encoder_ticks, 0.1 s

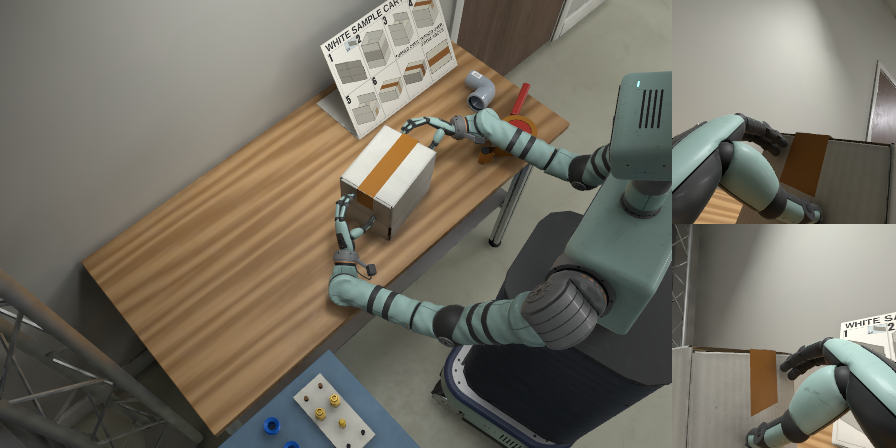R joints 19 12 0 85 113 -47 -25, 554 -117 129, 27 90 -35, 81 -1 59, 66, tips 12 0 105, 18 79 105, 4 79 106. L joints 33 7 15 53 142 -86 -24, 557 124 127, -1 -100 0, -81 0 -59, 66, tips 13 0 105, 18 -79 105, 4 -78 105. Torso joints 261. Base. Camera 118 763 1419, 31 -38 -87, -81 -58 -4
2269,2184,2051,3012,3330,1508,1767,66,12,0,105,18,79,105,4,79,106,2422,2124,2223,2651,3663,1069,1774,66,13,0,105,18,-79,105,4,-78,105,261,0,0,2048

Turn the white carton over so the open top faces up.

2271,2192,2030,3012,3333,1532,1760,66,12,1,105,18,78,105,4,78,106,2421,2117,2220,2654,3657,1076,1771,66,13,0,105,18,-79,105,4,-78,105,262,0,0,2048
